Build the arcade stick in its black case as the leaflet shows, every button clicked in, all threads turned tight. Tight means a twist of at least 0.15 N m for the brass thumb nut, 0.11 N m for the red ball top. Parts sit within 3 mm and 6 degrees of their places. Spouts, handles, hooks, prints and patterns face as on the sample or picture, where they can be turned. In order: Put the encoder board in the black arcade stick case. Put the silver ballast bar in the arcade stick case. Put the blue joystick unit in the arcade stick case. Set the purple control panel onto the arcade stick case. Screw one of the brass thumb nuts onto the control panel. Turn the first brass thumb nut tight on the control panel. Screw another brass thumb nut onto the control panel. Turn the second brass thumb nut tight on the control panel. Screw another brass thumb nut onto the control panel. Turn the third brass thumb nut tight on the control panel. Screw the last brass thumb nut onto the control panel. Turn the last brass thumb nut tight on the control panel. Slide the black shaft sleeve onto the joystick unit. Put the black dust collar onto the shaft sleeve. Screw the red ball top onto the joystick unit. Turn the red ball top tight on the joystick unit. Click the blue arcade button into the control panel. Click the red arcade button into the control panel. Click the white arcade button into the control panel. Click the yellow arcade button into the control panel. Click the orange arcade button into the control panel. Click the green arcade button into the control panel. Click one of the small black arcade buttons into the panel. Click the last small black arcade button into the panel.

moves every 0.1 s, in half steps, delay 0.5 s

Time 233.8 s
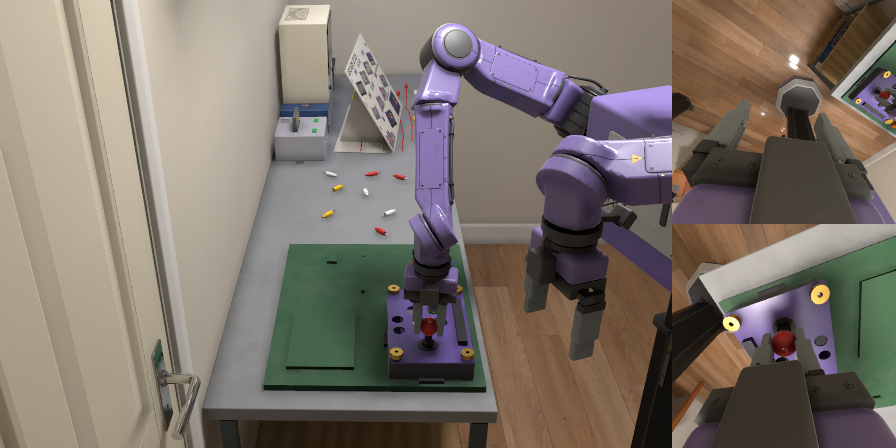C529 R538722540500600500408500539032e550601592 L565650445500600500469500595094e645582422

R499498502500660500500
R499500502499660502500e532480438
R500500500500660503500
R500498500502660501500
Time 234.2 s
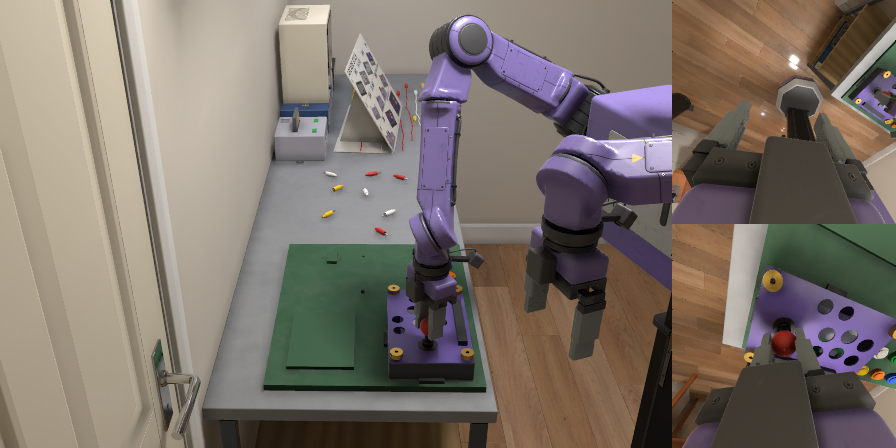C529 R538722540500600500473500596032e554595580 L565650445500600500469500595094e645582422

R500498500502652501500e529490448
R499498502500612500500
hold
hold
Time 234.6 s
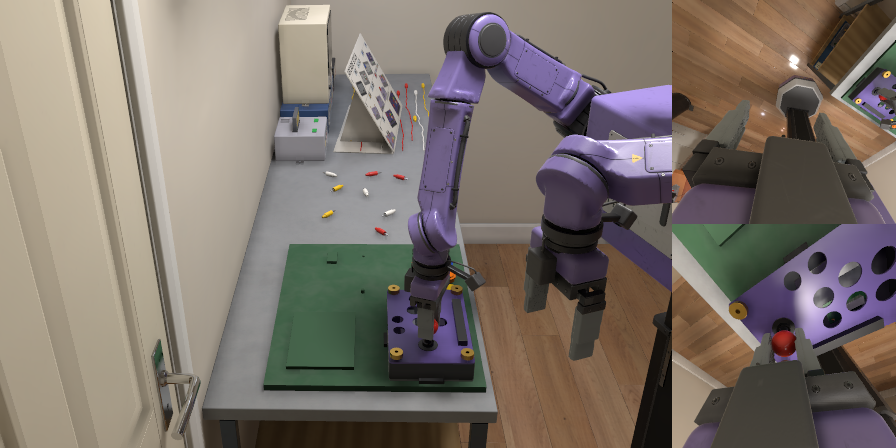C529 R538722540500600500558500581032e559591570 L565650445500600500469500595094e645582422

hold
R500500500502502501500
hold
hold
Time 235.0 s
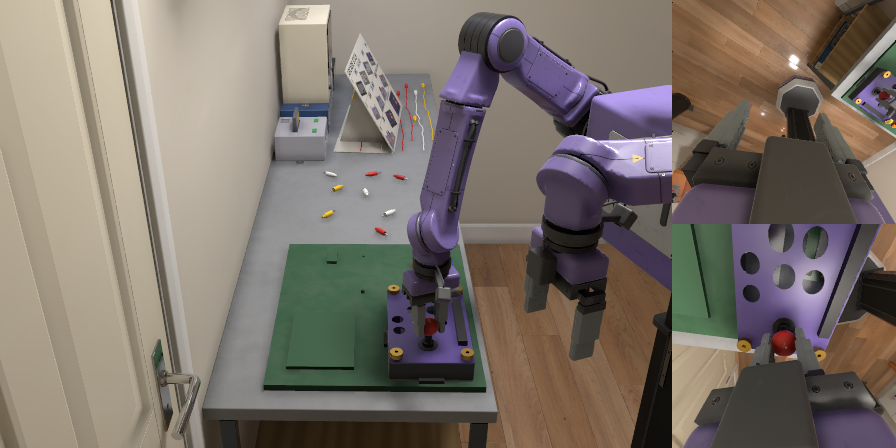C529 R538722540500600500598500518032e563590564 L565650444500600500469500595094e645582422

hold
R500498500500454500510
R500498500500408500500
R500500500500370500500
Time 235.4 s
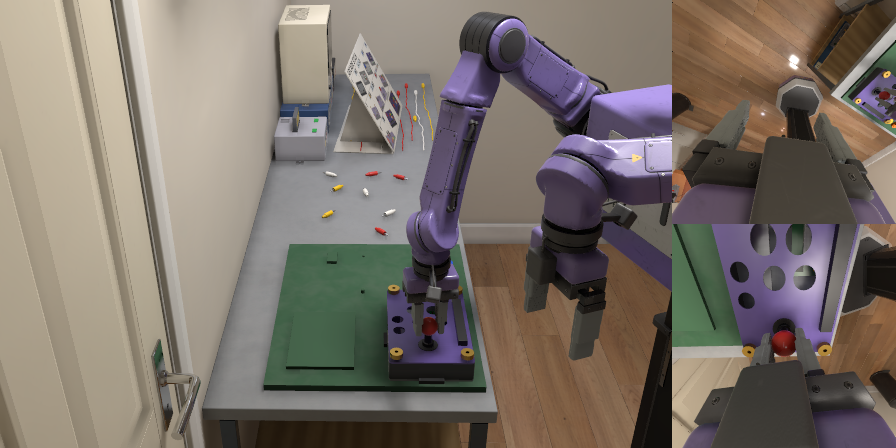C529 R538722540500600500599500512032e563590563 L565650445500600500469500595094e645582422

R500500500500356500500e471512552
R500500500500352500500
R500500500500352500500
R500500500501352498500e468522565
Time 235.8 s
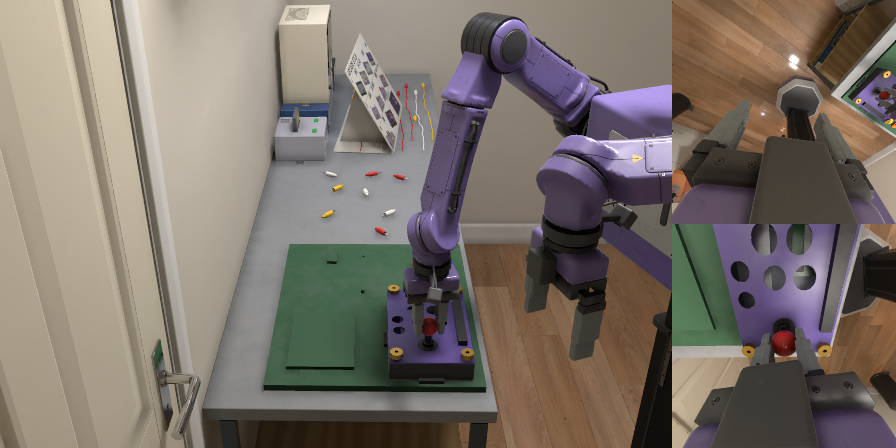C529 R537722540500600500597500523042e562590565 L565650444500600500469500595094e645582422

R500500500501352498500
R499500502500352500500
R499500502500352500500e470536572
R499500502500352500500
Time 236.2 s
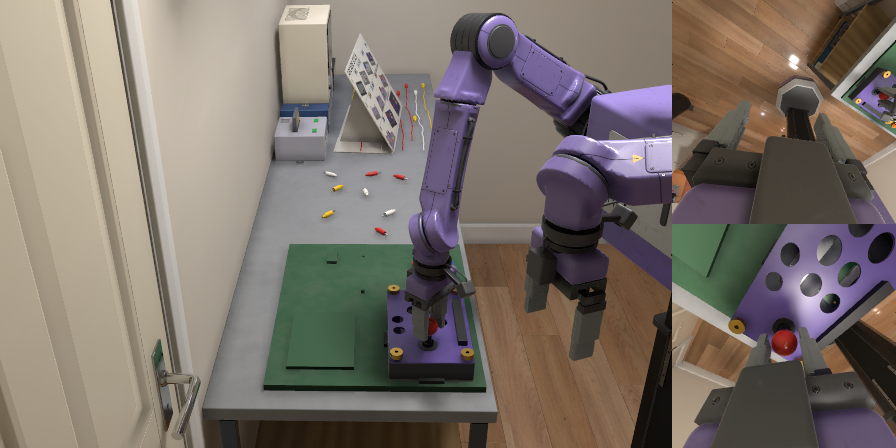C529 R538722540499600500552500585042e558592573 L565650445500600500469500595094e645582422

R500500500500352500500
R500500500500352500500e479542558
R498500499500352500500
R500500500500350500500e484544552
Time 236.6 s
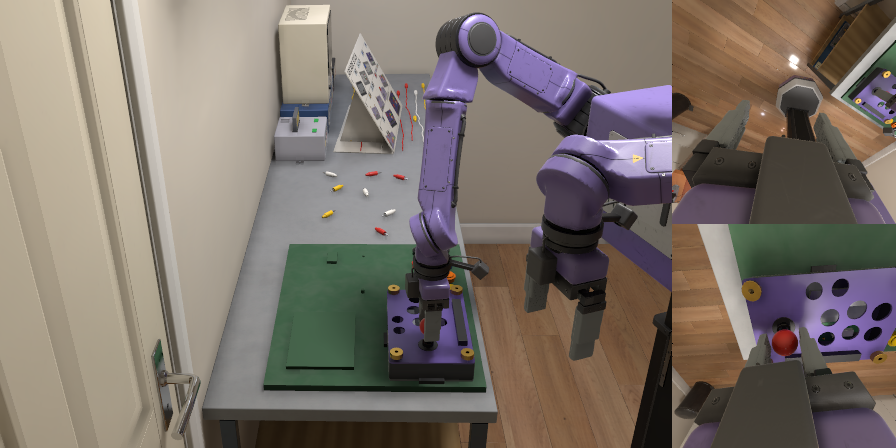C529 R538722540500600500472500596042e553596584 L565650445500600500469500595094e645582422

R498500499500350500500
R500500500500350500500e489542543
R500500500500352500500
R500500500500352500500e493538536
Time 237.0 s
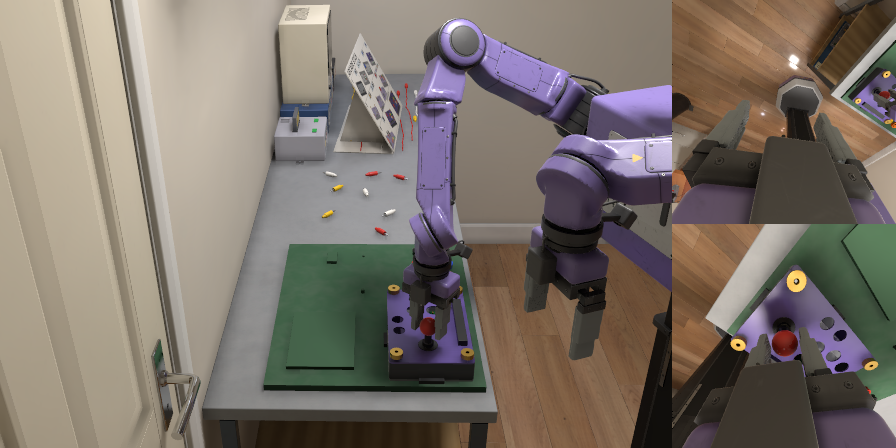C529 R538722540500600500406500535042e549603594 L565650445500600500469500595094e645582422

R500498500500350500500
R500500500500350500500e495536530
R500500500500350500500
R500500500500350500500e498532527
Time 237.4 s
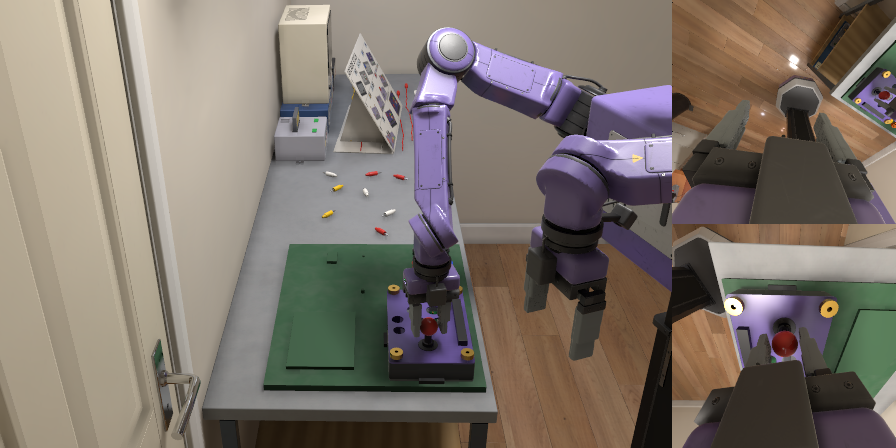C529 R538722540500600500407500464042e547610601 L565650445500600500469500595094e645582422

R500500500500358500500
R499500502500398500500
R500500500500442500500
hold
